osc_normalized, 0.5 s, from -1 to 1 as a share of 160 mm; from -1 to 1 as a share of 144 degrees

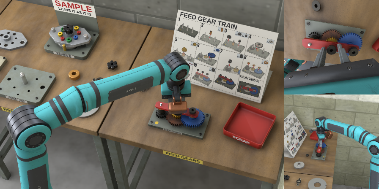R 559 -410 101, 0 0 -100, 39 -92 0, 35. Camera -524 -809 1565, 57 29 -77, 36 -93 -8

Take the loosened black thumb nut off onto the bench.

[0.002, 0.002, -0.003, 0.001, 0.000, 0.012, 0.57]
